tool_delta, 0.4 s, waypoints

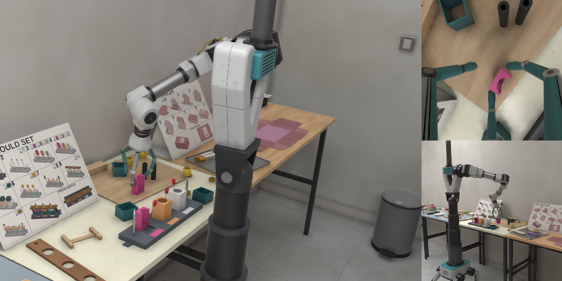R -214 837 1774, -13 96 25, 82 24 -51, 64, tips 0 -39 199, 33 19 200, -33 19 200. Base. Camera 1705, 3 35 94, 100 -9 0

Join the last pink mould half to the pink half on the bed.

R500501500500500500479t500513500i489494500m511494500 B500500500
